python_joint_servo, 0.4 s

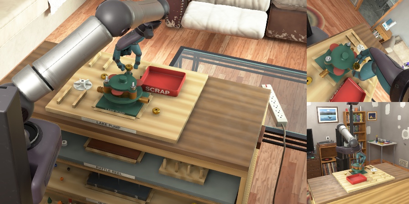R joints 52 60 39 59 -6 83 -117, 564 -247 137, 0 -10 -99, -5 99 -10, 29, tips 16 25 124, 24 69 125, 6 69 125, -10 40 65, -22 39 57. Torso joints 786. Camera -941 -430 1107, 80 5 -60, 9 -100 3
arm.servo_j([0.905, 1.051, 0.681, 1.030, -0.102, 1.451, -2.034])
arm.gripper.move(0.029)
arm.move_thumb(0.016, 0.025, 0.124)
arm.move_index(0.024, 0.069, 0.125)
arm.move_middle(0.006, 0.069, 0.125)
arm.move_ring(-0.010, 0.040, 0.065)
arm.move_little(-0.022, 0.039, 0.057)
torso.move(0.786)

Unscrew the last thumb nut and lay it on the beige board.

arm.servo_j([1.001, 0.774, 0.549, 1.505, 0.198, 0.682, -1.247])
arm.gripper.move(0.030)
arm.move_thumb(0.016, 0.024, 0.125)
arm.move_index(0.024, 0.068, 0.125)
arm.move_ring(-0.010, 0.041, 0.066)
arm.move_little(-0.022, 0.039, 0.059)
